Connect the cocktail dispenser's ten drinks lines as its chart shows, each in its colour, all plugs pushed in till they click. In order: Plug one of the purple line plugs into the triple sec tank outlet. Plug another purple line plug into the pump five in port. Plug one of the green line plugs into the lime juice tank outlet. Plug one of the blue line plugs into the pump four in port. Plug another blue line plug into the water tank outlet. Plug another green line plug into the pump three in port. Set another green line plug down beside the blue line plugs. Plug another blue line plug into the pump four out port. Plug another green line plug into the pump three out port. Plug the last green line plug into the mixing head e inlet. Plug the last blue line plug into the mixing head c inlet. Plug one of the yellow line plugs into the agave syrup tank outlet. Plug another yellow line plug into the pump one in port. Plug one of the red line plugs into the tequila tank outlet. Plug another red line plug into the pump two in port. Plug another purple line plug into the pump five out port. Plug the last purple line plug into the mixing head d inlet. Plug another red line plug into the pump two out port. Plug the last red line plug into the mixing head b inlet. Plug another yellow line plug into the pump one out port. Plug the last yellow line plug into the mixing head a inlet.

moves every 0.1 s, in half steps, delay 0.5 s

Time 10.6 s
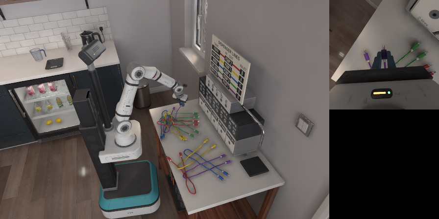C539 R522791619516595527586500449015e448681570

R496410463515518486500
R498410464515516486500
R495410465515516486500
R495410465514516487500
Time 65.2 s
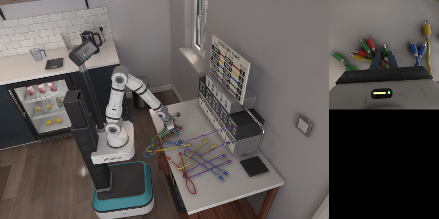C539 R508804554539592506514500401022e428677550

R501498498
R501486498
R501482498
R501482498
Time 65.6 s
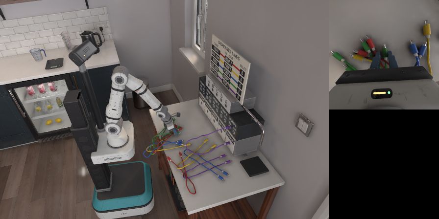C539 R508804554539592506514501401022e428677550

R502490497
R504498493
R503506495
R502514497
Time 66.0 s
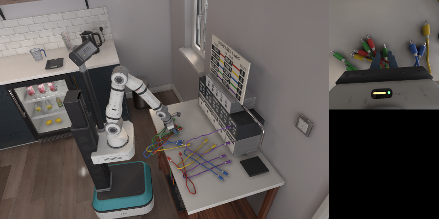C539 R508803554539592506514500401022e426677550

R498520499
R498522499
R500516500
R500510500
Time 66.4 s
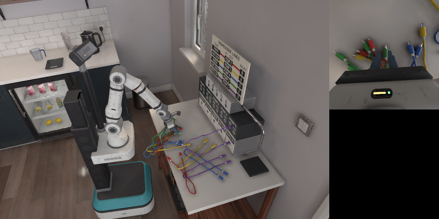C539 R509801553539592506514500401021e425677549

R500504500
hold
hold
hold
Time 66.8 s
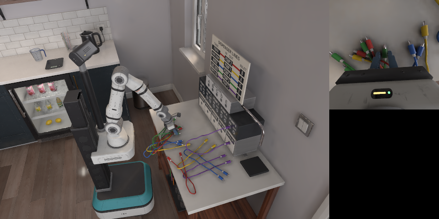C539 R509804553539592506514500401021e428677549

R500500500500500500479
hold
hold
hold
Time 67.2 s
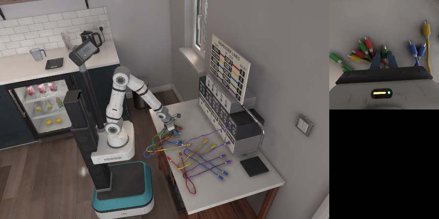C539 R509806553539592506514500401021e429678549

hold
hold
R508482502
R521454503
R541442505
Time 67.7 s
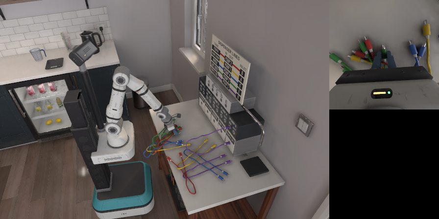C539 R509806553539592505514500401015e429678549

R558456508
R566480517501500498500
R565498528501498494500
R555490541502498489500
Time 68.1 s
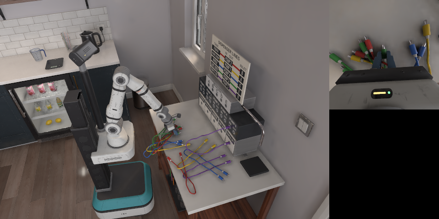C539 R509805553539592506514500401015e429678549

R546462552503498483500
R539436561503496479500
R536428567504496477500
R536428567505496480500
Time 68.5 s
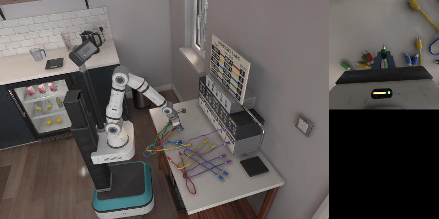C539 R519796554539592506514500401015e429678550

R531422559504496481500
R521414547505496484500
R511406534504496486500
R504402525503498490500
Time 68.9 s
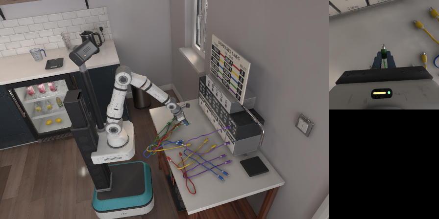C539 R529790564548587507516500401015e430678553

R500400521502498492500
R499400518502498492500
R500400516501498491500
R498400515501498491500
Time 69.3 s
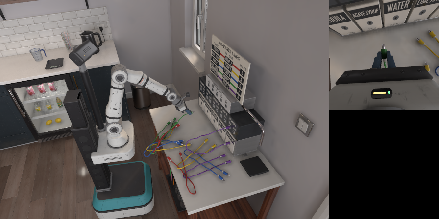C539 R535775576559580511518500402015e424677554

R497400517502498492500
R498400515503498490500
R498400515503498490500
R499400513503498490500
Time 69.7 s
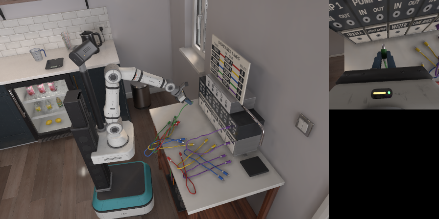C539 R536755580564576513520500402015e414674553

R499400513502498492500
R497398512502498489500
R498398511503498488500
R498398508503498488500
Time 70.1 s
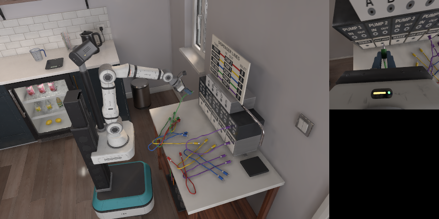C539 R535735583568572515521500402015e407673551

R497398505503498488500
R495398504504498486500
R496398502504498486500
R496398502504498486500
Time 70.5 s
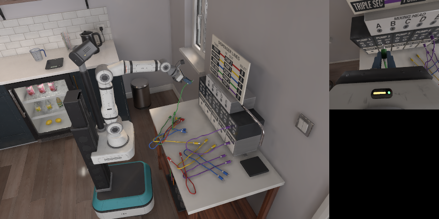C539 R535715586572567517523500403015e403673550

R498398503505498484500
R496396502505498484500
R497396501505498484500
R497396501505498484500
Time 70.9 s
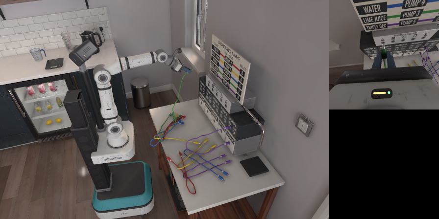C539 R534694587578560519524500403015e400673550

R497398501505498484500
R496396500505498484500
R497396501506498482500
R497396501506500482500
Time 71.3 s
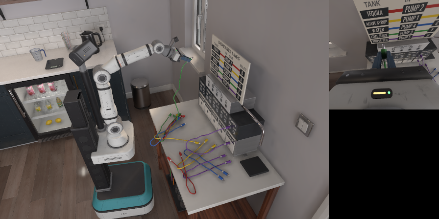C539 R533674588583551522525500403015e400673549

R497396501505500484500
R497402501505498484500
R499414502505498487500
R498438499503498490500
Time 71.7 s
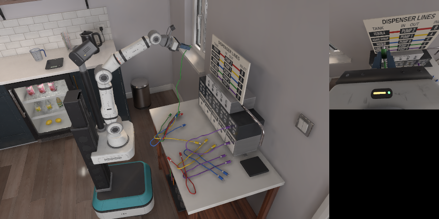C539 R532653588588542524527500404015e403673550

R498468499
R498490499501500498500
hold
hold
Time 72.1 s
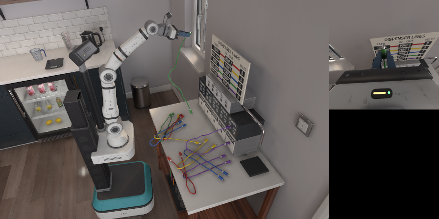C539 R532633588591531526527500404014e409674552

hold
R498500499
hold
hold
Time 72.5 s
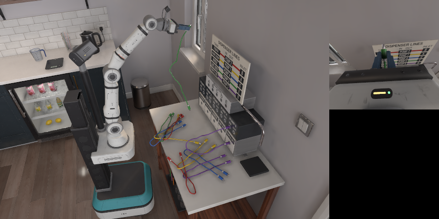C539 R531625588592527527528500404014e414674554

hold
hold
hold
hold
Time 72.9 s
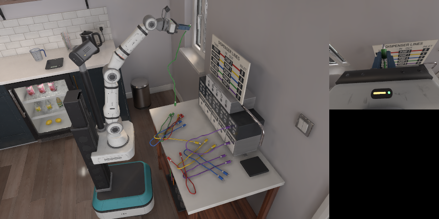C539 R531625588593527527528500404014e413674553

hold
hold
hold
hold
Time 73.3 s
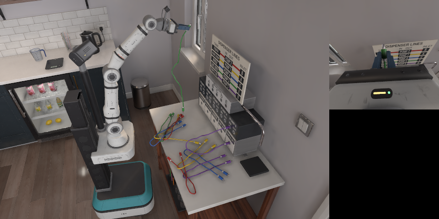C539 R531625588593527527528500404014e413674553

hold
hold
hold
hold
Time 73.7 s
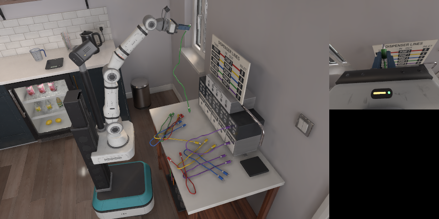C539 R531625588593527527528500404014e413674553

hold
hold
hold
hold
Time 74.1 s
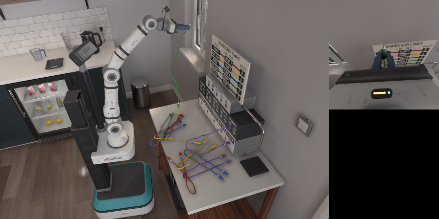C539 R531625588593527527528500404014e413674553

hold
hold
hold
hold
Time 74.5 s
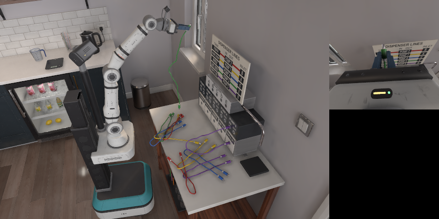C539 R531625588593527527528500404014e413674553

hold
hold
R502500504
R508500507
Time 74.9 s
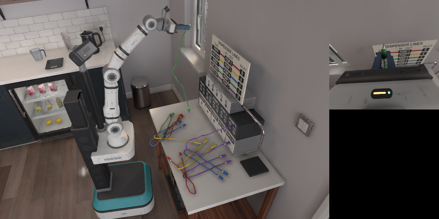C539 R531625588593527527528500404014e413674553

R514500512
R517500514
R521500519
R527502520
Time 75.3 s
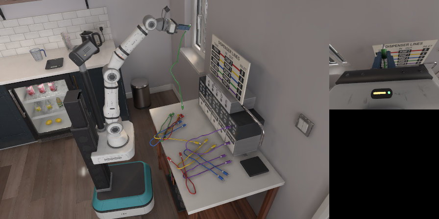C539 R531625588593527527528500404014e413674553

R529514521501498498500
R529530517500496500500
R525542512500494500500
R526554508499492502500
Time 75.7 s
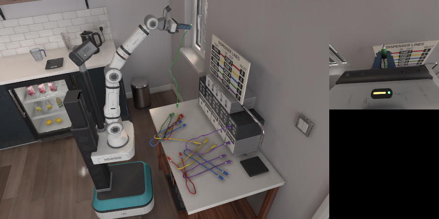C539 R533625590592527527528500404014e416675555

R524570502497494505500
R520582498496496511500
R518596492492502521500
R516604484490506529500
